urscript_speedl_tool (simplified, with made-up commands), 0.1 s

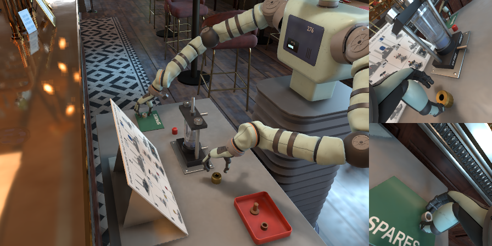R -181 732 1147, 0 100 -1, -99 0 -14, 28, tips 13 20 104, 20 61 105, 6 61 105. L 122 692 733, 0 100 0, 98 0 -21, 47, tips 13 -9 104, 20 -69 105, 5 -69 106. Base. Camera 750, 1 56 83, 100 -1 0

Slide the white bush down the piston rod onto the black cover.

right: speedl(in_tool([0.000, 0.000, 0.000, 0.00, 0.00, 0.00]), a=5)
right: rq_move(150)
right: set_thumb([0.000, 0.000, 0.000])
right: set_index([0.000, 0.000, 0.000])
right: set_middle([0.000, 0.000, 0.000])
left: speedl(in_tool([0.000, 0.000, 0.000, 0.00, 0.00, 0.00]), a=5)
left: rq_move(105)
left: set_thumb([0.000, 0.000, 0.000])
left: set_index([0.000, 0.000, 0.000])
left: set_middle([0.000, 0.000, 0.000])
set_base([0.000, 0.000, 0.00])
